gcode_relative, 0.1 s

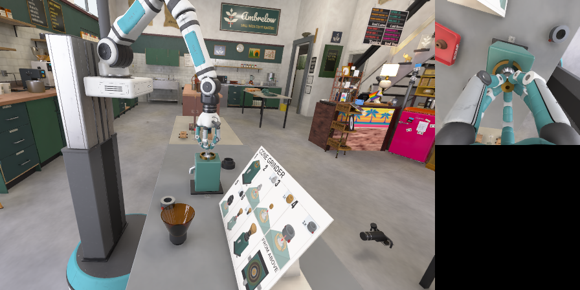R 497 -163 216, 0 0 -100, -82 57 0, 19, tips 0 -17 147, 16 -6 146, 11 14 147, -9 14 146, -16 -5 147. Base. Camera 497 -1013 521, 5 94 -33, 100 -3 6

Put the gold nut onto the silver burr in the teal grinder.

G91 G1 X0.0 Y0.2 Z-1.3 A0.0 B0.0 C0.0 S3.7
